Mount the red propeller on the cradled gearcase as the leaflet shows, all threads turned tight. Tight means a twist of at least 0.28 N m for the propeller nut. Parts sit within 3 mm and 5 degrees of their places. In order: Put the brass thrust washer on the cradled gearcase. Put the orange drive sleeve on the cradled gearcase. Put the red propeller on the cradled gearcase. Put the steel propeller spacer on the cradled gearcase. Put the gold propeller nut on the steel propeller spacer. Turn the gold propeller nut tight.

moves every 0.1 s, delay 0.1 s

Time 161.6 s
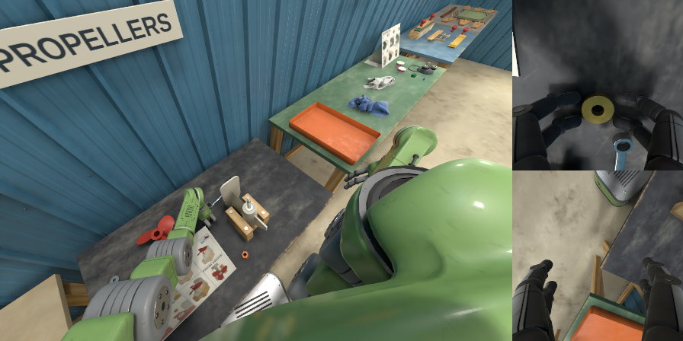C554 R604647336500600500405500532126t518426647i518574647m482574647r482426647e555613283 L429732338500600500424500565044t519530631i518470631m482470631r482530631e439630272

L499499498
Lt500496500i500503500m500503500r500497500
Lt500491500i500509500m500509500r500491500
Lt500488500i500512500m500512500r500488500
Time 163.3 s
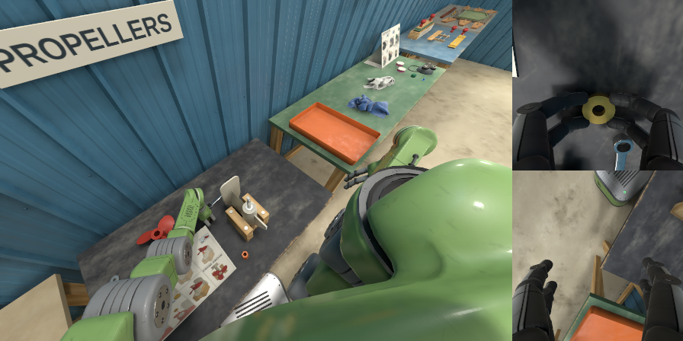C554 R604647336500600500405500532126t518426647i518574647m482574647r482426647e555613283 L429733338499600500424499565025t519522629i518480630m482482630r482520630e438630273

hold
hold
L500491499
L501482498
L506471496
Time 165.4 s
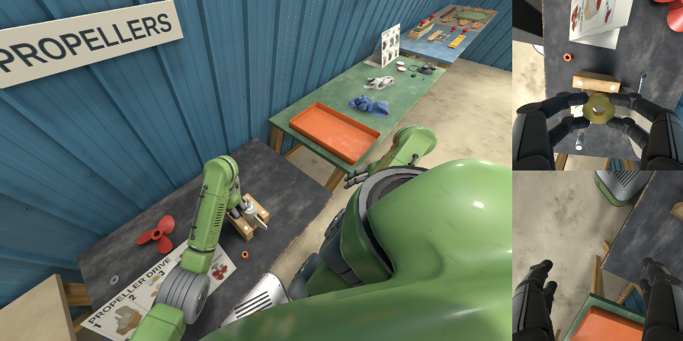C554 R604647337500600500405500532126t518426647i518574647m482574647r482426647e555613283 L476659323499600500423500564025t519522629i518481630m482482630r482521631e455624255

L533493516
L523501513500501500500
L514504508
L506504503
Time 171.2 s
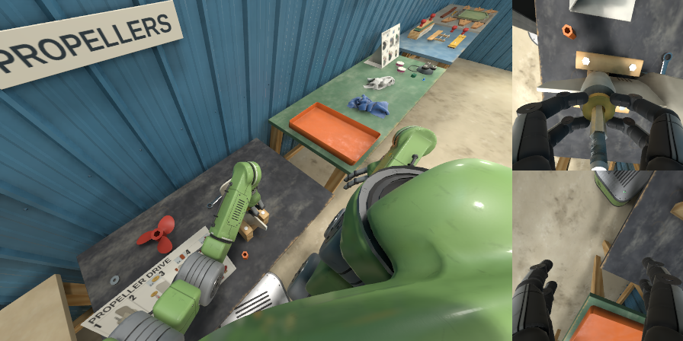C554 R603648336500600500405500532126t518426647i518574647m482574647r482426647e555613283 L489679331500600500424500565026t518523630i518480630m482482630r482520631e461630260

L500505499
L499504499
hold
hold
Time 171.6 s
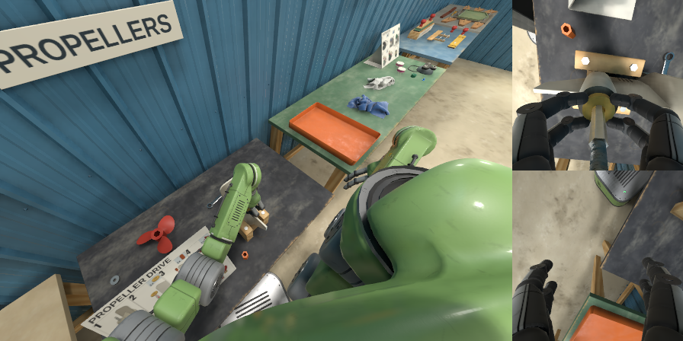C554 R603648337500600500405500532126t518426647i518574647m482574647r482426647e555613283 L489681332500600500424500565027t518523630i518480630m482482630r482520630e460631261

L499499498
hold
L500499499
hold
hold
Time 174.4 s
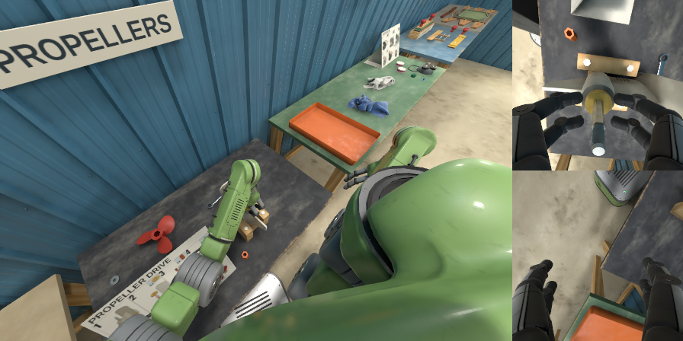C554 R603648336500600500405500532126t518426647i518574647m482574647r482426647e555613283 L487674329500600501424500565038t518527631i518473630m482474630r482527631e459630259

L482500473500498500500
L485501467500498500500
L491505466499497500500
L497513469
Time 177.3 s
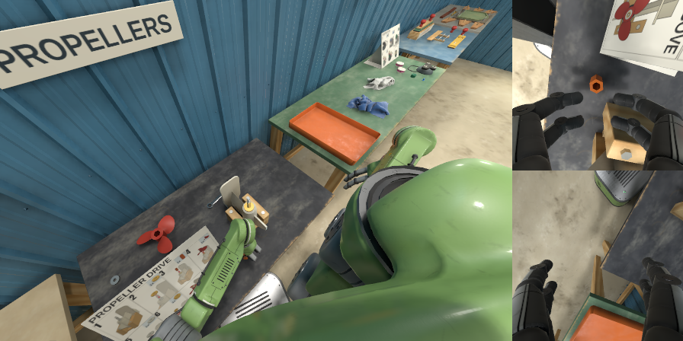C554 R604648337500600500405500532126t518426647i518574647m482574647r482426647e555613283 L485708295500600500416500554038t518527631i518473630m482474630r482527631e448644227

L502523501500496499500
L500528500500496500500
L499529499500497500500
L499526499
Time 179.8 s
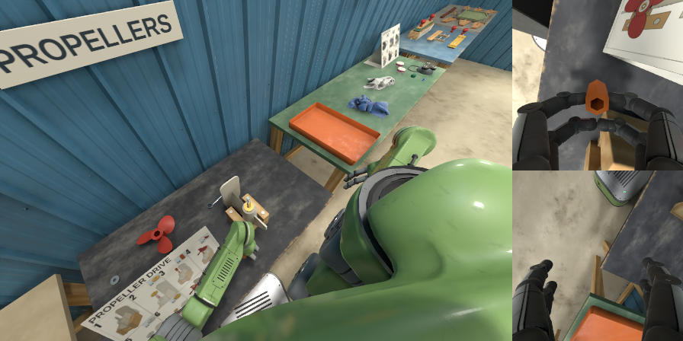C554 R603648337500600500405500532126t518426647i518574647m482574647r482426647e555613283 L484710296501600500411500545021t519517630i518481630m482492625r482507625e448644227

L497450519500496501500
L500452524499496500500
L501452526499496500500
L502452526500497500500
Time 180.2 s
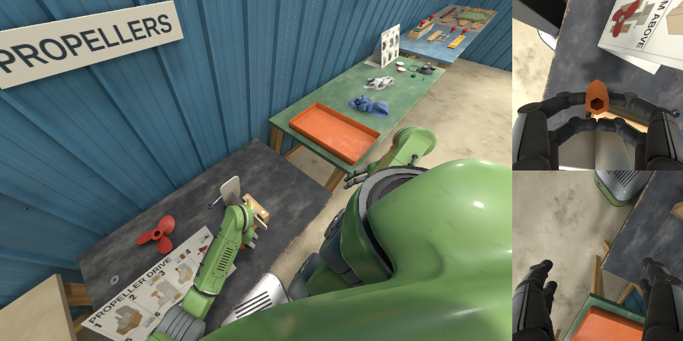C554 R604648337500600500405500532126t518426647i518574647m482574647r482426647e555613283 L483689304501600500408500539021t519517630i518481630m482492625r482507625e452640236

L502452525500497501500
L502452525500496501500m500500501r500500501
L503452525500496500500
L505454527500496500500
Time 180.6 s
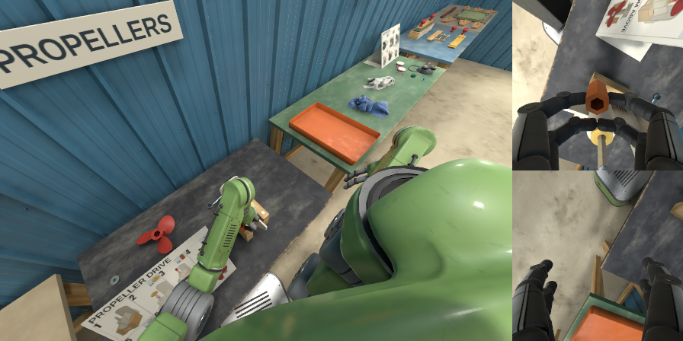C554 R603648337500600500405500532126t518426647i518574647m482574647r482426647e555613283 L484669315500600501406500535021t519517630i518481630m482492626r482507626e456631249

L507458531500496500500t499493497i501512495
L508466533500497500500i501512495r500501500
L509477532500498500500i501511495m500499500
L509487527t500494496i501511495r500502500
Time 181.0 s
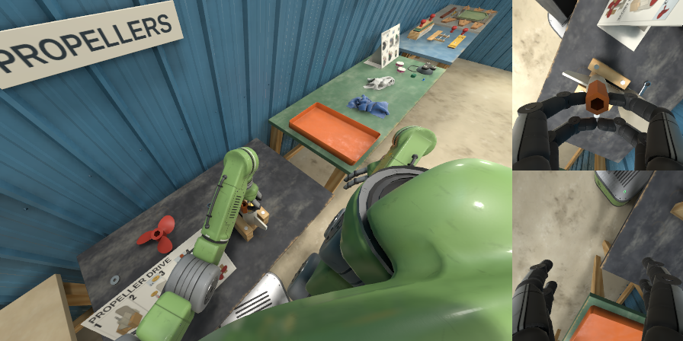C554 R603648337500600500405500532126t518426647i518574647m482574647r482426647e555613283 L487653328500600500405500530021t518517631i518481630m482492626r482508626e461618263

L507495520501499500500t500494497i501510496r500502501
L504499511i501510496
Lt500493497i501512495r500499500
Lt500492496i501513494m500501499r500498499
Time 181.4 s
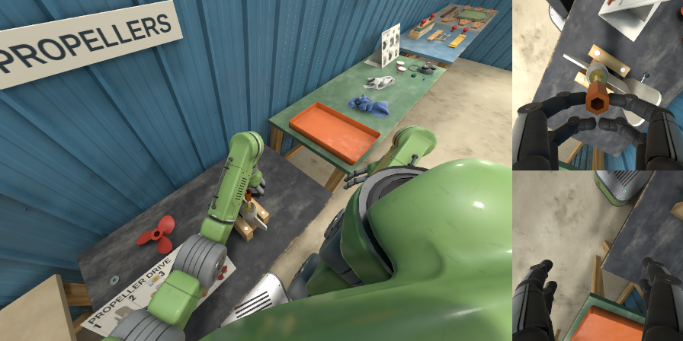C554 R603648336500600500405500532126t518426647i518574647m482574647r482426647e555613282 L490652336500600500404500529021t518518631i518481630m482491626r482509627e463616268

L499500498i501513494
Li501512494
hold
hold
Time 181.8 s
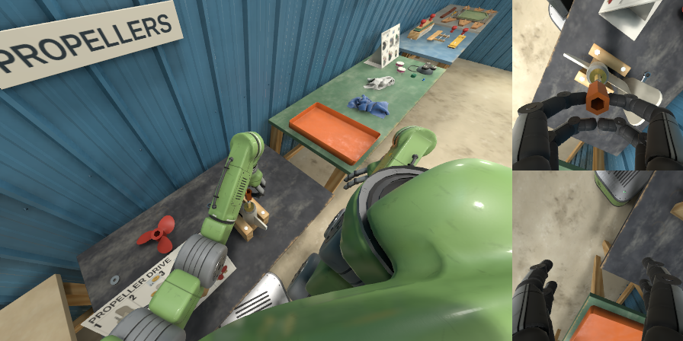C554 R603648336500600500405500532126t518426647i518574647m482574647r482426647e555613283 L490652336500600501404500529021t518518631i518481630m482492626r482508626e464617269

hold
L499499498
hold
hold
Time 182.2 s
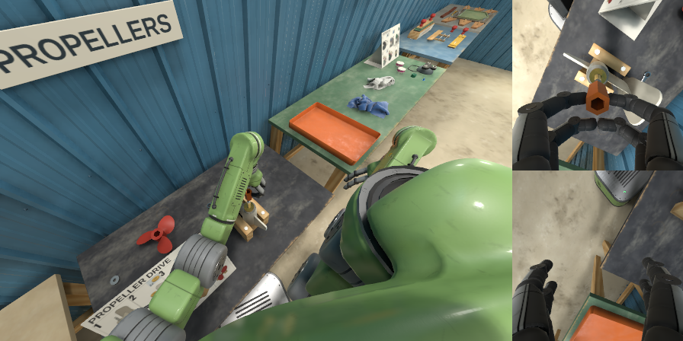C554 R603648336500600500405500532126t518426647i518574647m482574647r482426647e555613283 L490652336500600500404500529021t518518631i518481630m482492626r482508626e463617268

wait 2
L499501498499499501500
L498503497499499502500
L499505497499499502500
L499505498
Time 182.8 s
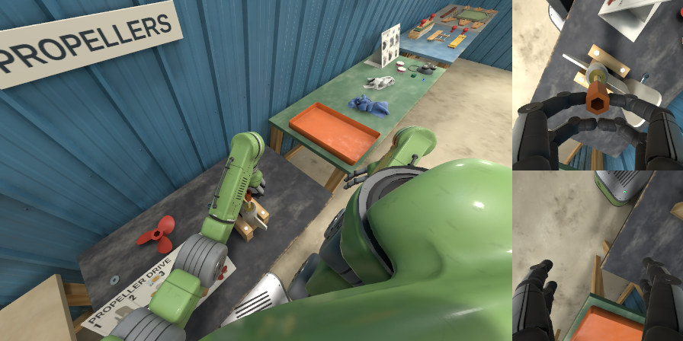C554 R603648336500600500405500532126t518426647i518574647m482574647r482426647e555613283 L489653336498600499404498528021t518518631i518481630m482492626r482508626e464617268

L499505499e499500500
L499505499e499499499
L499505498e499500499
L499505498e499502500
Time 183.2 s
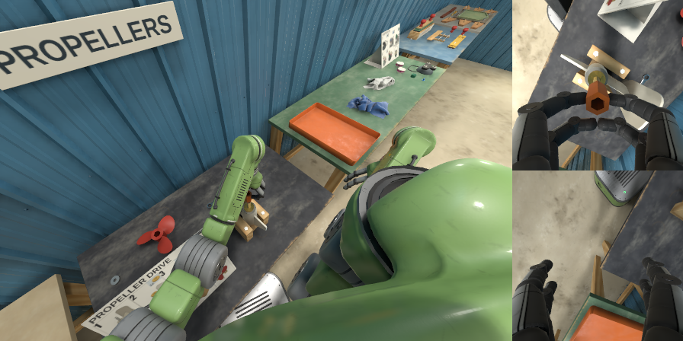C554 R603649336500600500405500532126t518426647i518574647m482574647r482426647e555614283 L489656336498600499404498528021t518518631i518481630m482492626r482508626e464618268

Re501501501 L499504498e499500499
L500504499e500500499
Re501501501 L500505499e500500499
L500505498
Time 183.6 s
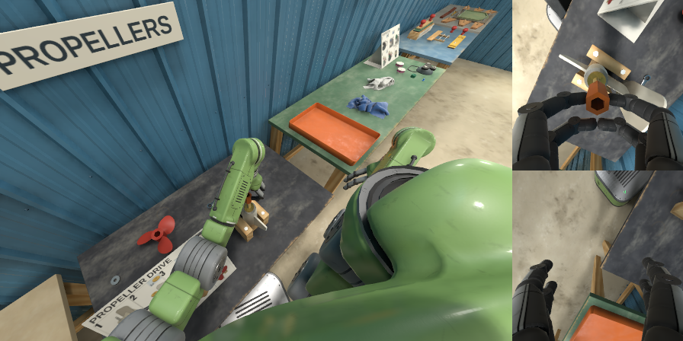C554 R603649336500600500405500532126t518426647i518574647m482574647r482426647e555614283 L489659336498600499404498528021t518518631i518481630m482492626r482508626e463618267

L499504498
L499505498
L499505499
L500505499
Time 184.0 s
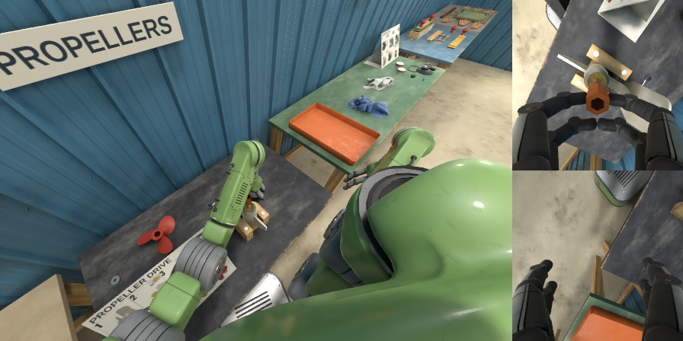C554 R603649336500600500405500532126t518426647i518574647m482574647r482426647e555614283 L489661335498600499404498528021t518518631i518481630m482492626r482508626e463619267

L500504499
L500504499
L499505498500499499500
L498505498500498500500
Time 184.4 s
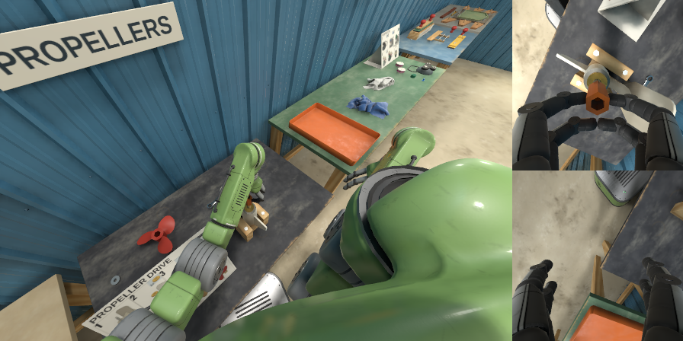C554 R603649336500600500405500532126t518426647i518574647m482574647r482426647e555614283 L490663336498600499404498528021t518518631i518481630m482492626r482508626e463620267

L499504499501497500500
L499505499501497500500
L499505498500497500500
L499505498500498500500
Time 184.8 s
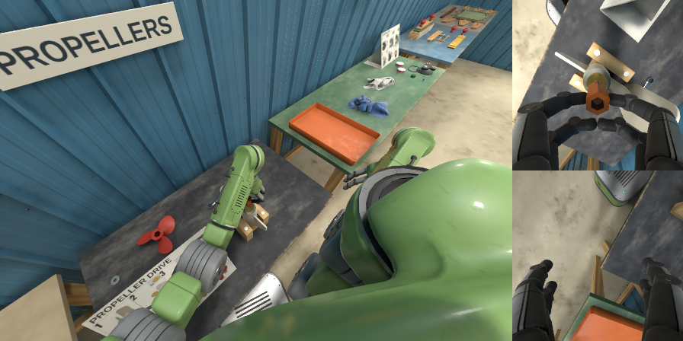C554 R603649336500600500405500532126t518426647i518574647m482574647r482426647e555614283 L489666336498600499403498524021t518518631i518481630m482492626r482508626e463622266

L499505499500498500500
L499505499500497500500
L499504499500497500500
L499505498500498500500
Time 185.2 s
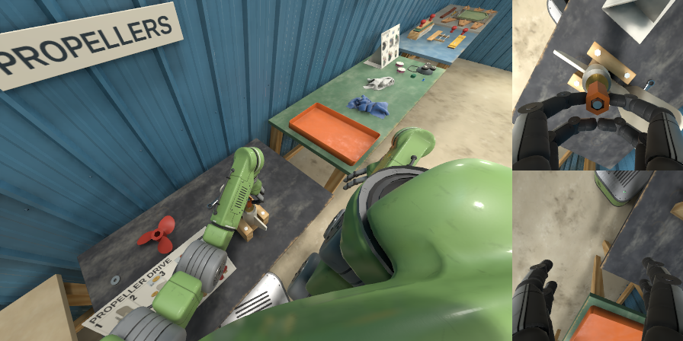C554 R603649336500600500405500532126t518426647i518574647m482574647r482426647e555614283 L489668336498600499402498520021t518518631i518481630m482492626r482508626e463623266

L499505498501498500500
L499505498
L499505498
L499505498
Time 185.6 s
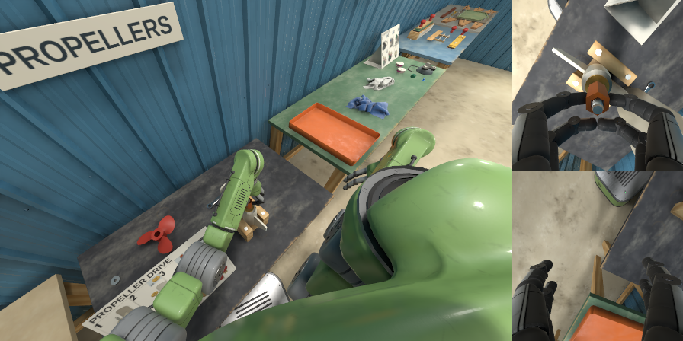C554 R603649336500600500405500532126t518426647i518574647m482574647r482426647e555614283 L489670336498600499402498518021t518518631i518481630m482492626r482508626e463624266

L499505498
L499504498
L499503498
hold
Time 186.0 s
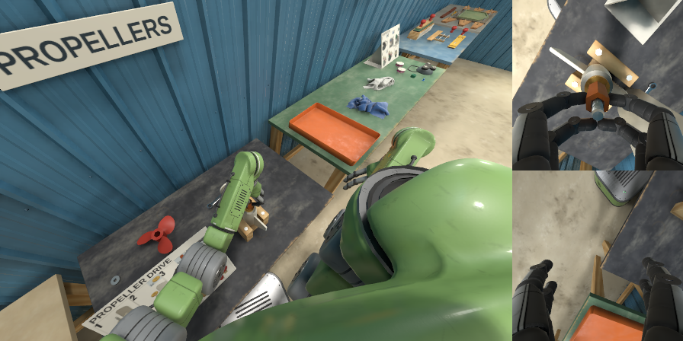C554 R603649336500600500405500532126t518426647i518574647m482574647r482426647e555614283 L489673336498600499402498518021t518517630i518481630m482492626r482508626e462625265

hold
Lt500494497i500510496
Lt500498499i500504499
Lt500501500i500500501
Lt500501500i500499500m500498500r500502500
Lt500502500i500498500m500497500r500503500
Lt500502499i500498499m500497500r500504500
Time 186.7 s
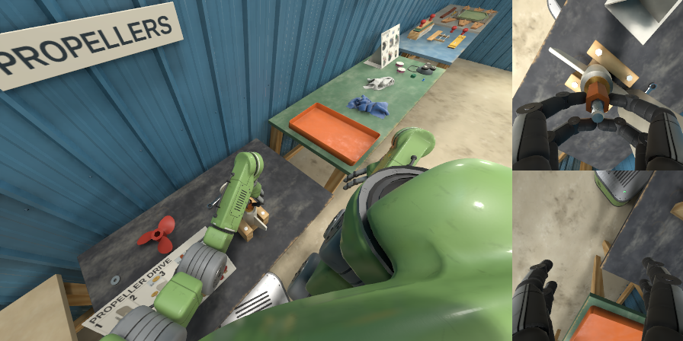C554 R603649336500600500405500532126t518426647i518574647m482574647r482426647e555614283 L489673335498600499402498518025t518519631i518479631m482491626r482509626e462625265

L500499499t500505500i500495499m500493501r500507501
Lt500510501i500490500m500486503r500515503
Lt501512502i500486507m500480506r500520506
Lt501510502i500489506m500483506r500517506
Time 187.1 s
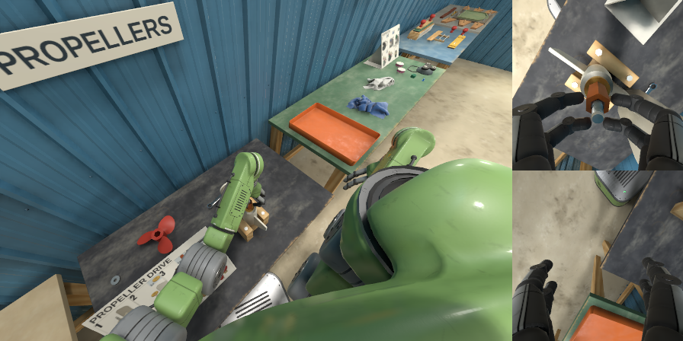C554 R603649336500600500405500532126t518426647i518574647m482574647r482426647e555614283 L489673336498600499402498518043t518529631i518470632m482478629r482522629e462625265

Li500495502m500489504r500511504
Lt500502501i500501498m500495502
Lm500497501
Lr500502500
L499498499r500501500
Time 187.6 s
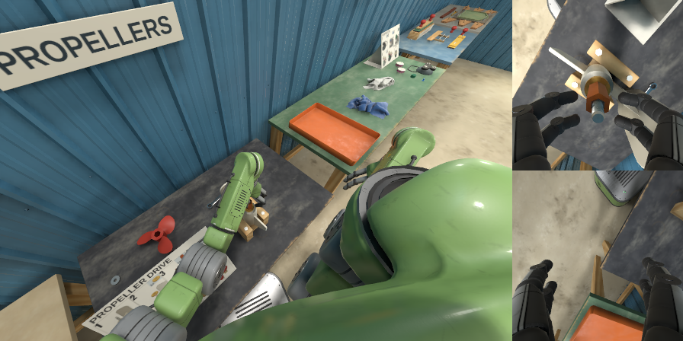C554 R603649336500600500405500532126t518426647i518574647m482574647r482426647e555614283 L489673336498600499402498518052t518534633i518466633m482467633r482533633e462625265

L499491499500500499500
L499482498501500498500
L499471498501500498500
L497463498
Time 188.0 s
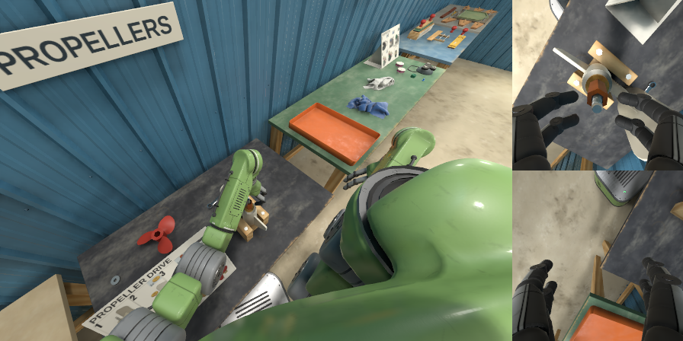C554 R603649336500600500405500532126t518426647i518574647m482574647r482426647e555614283 L489666335500600500402500518052t518534633i518467633m482466633r482533633e462623265

L493461497
L488466495
L480477493500501500500
L473490491
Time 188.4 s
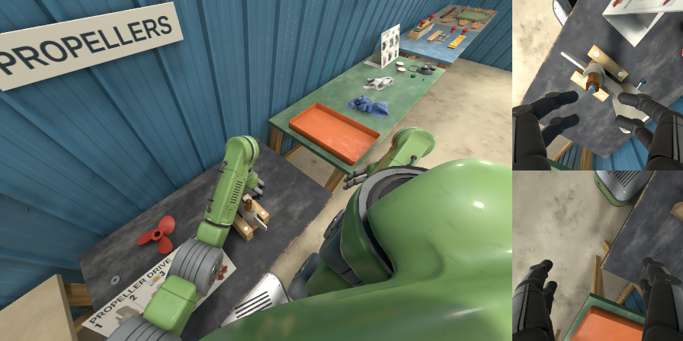C554 R603649336500600500405500532126t518426647i518574647m482574647r482426647e555614283 L484652334500600501402500518052t518534633i518467633m482466633r482533633e460616265

L465505489499502500500
L460516488
L455524488500502500500
L453526489500503501500
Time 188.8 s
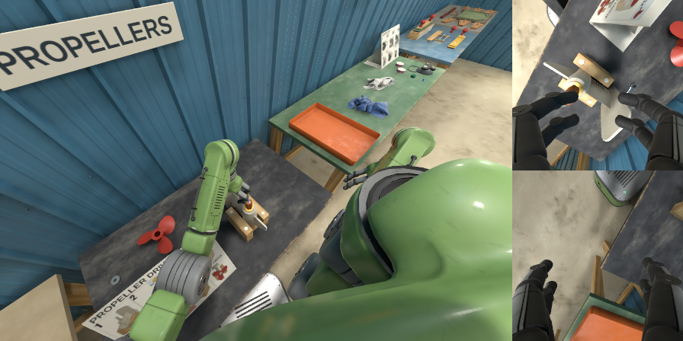C554 R603649336500600500405500532126t518426647i518574647m482574647r482426647e555614283 L468658330501600500402501521052t518534633i518467633m482466633r482533633e453621259

L452526490500503501500
L452525491500503501500
L451525492500504500500
L451524493500504500500
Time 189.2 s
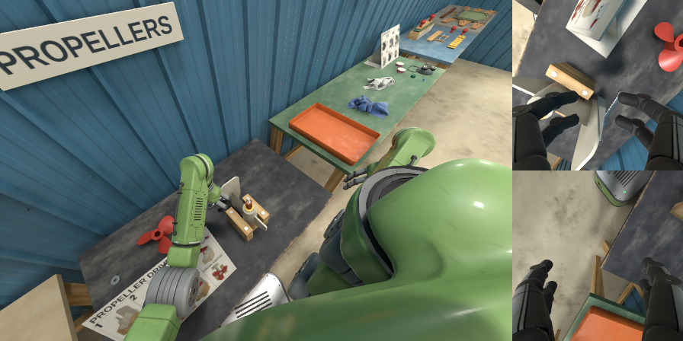C554 R604649337500600500405500532126t518426647i518574647m482574647r482426647e555614283 L448669327501600500403501526052t518534633i518467633m482466633r482533633e446627253

L451525493500504501500
L451525492500504501500
L452527491500504501500
L453528491501504501500
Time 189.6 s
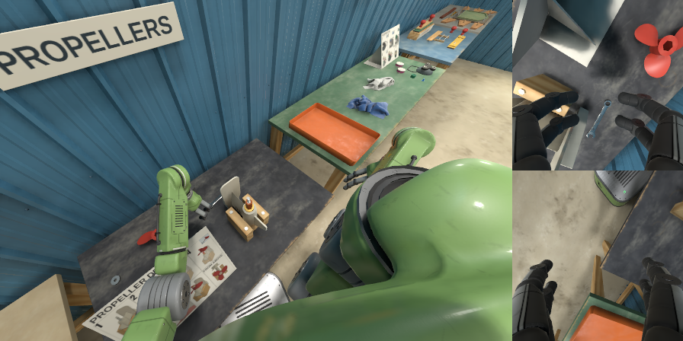C554 R604649337500600500405500532126t518426647i518574647m482574647r482426647e556614283 L428680324501600499405501531052t518534633i518467633m482466633r482533633e441631250

L454529491501504501500
L454529491501504501500
L454529492500503501500
L454530491500503500500
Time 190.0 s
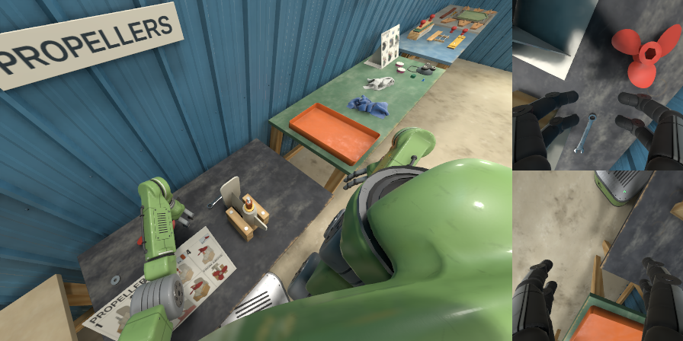C554 R604649337500600500405500532126t518426647i518574647m482574647r482426647e556614283 L409692321500600500407501537052t518534633i518467633m482466633r482533633e435634249

L454529492501504500500
L454527492501504501500
L458523492500503501500
L463520493500503501500
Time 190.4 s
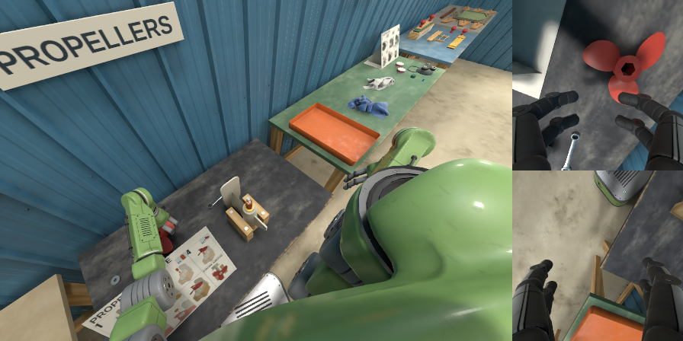C554 R604649337500600500405500532126t518426647i518574647m482574647r482426647e556614283 L390704318501600500409501541052t518534633i518467633m482466633r482533633e428634252

L471515495
L480510497501502501500
L490505498
hold
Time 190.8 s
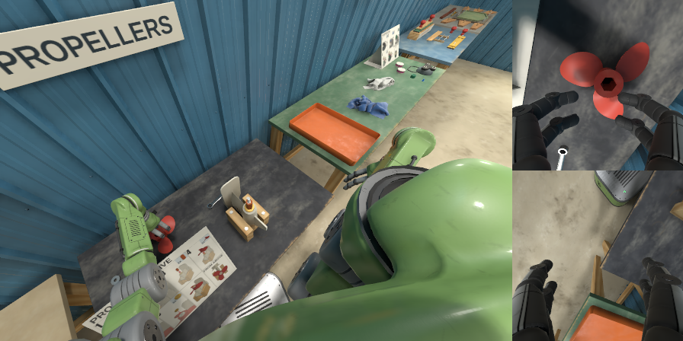C554 R604649336500600500405500532126t518426647i518574647m482574647r482426647e556614283 L381709317501600500410501544052t518534633i518467633m482466633r482533633e424633254

hold
hold
hold
L493504498e497507502
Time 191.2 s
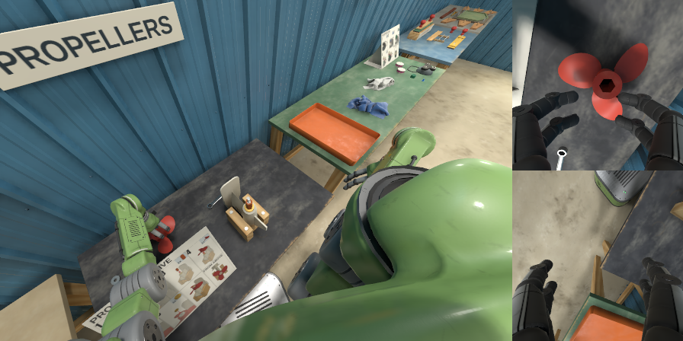C554 R604649336500600500405500532126t518426647i518574647m482574647r482426647e556614283 L381709317500600500410500544052t518534633i518467633m482466633r482533633e424633254

L487508496e493506503
L485513495
L486515496
L493523496
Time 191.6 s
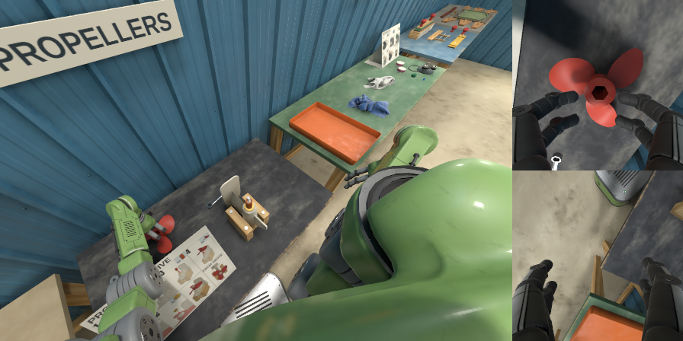C554 R604647336500600500405500532126t518426647i518574647m482574647r482426647e556612283 L376712315501600500410501544052t518534633i518467633m482466633r482533633e421632255

L498526497
L501522498
L500515499
L500508499
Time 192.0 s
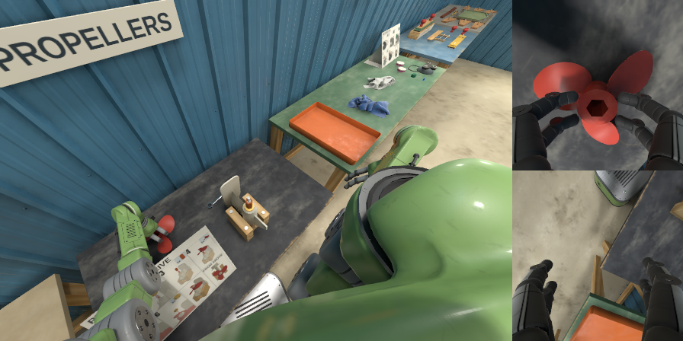C554 R604647336500600500405500532126t518426647i518574647m482574647r482426647e556612283 L375721315501600500410501544052t518534633i518467633m482466633r482533633e419632257

hold
hold
hold
Lt500494497i500505497m500505497r500495497
Lt500488497i500511497m500511497r500489497
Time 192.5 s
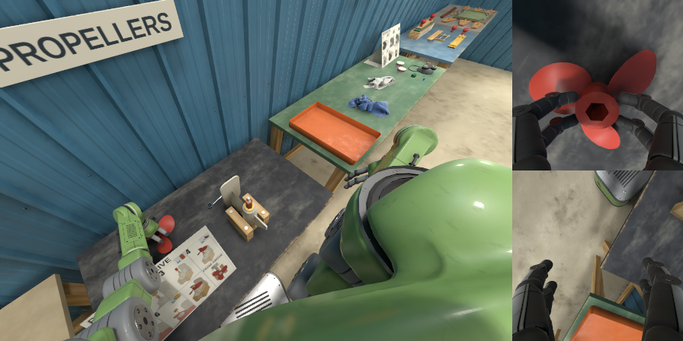C554 R604647336500600500405500532126t518426647i518574647m482574647r482426647e556612283 L375722315500600500410500544052t518534633i518467633m482466633r482533633e419632257

Lt500489498i500511498m500512498r500489498
Lt500492500i500510500m500511500r500489500
L500499499t500499500i500500499m500500499r500499500
Lt500494497i500508496m500508496r500494497
